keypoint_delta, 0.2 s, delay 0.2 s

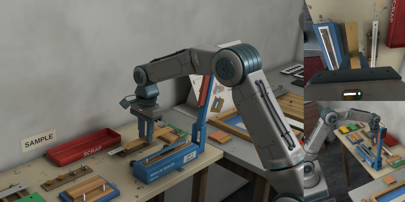R -2 636 1156, 1 100 0, -68 0 73, 29. Camera 727, 1 40 92, 100 -3 0

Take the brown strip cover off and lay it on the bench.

R481563514480501521519500479
